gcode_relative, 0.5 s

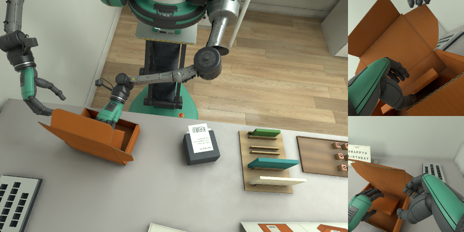R 493 -323 1051, 10 61 -78, 99 -15 1, 40, tips 15 20 124, 21 75 125, 4 74 125, -13 74 122, -27 77 109. L 538 -190 917, 63 -11 -77, -74 22 -64, 43, tips 15 -14 124, 21 -72 126, 4 -72 126, -13 -73 121, -27 -75 109. Base. Camera 815 67 1689, -45 1 -89, -9 99 6

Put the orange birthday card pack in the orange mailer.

T1 G91 G1 X0.0 Y0.0 Z0.0 A0.0 B0.0 C0.0 S39.5
T2 G91 G1 X-3.8 Y1.3 Z-17.0 A3.0 B21.8 C4.4 S37.4
T2 M100 (thumb) -0.7 -4.9 1.0
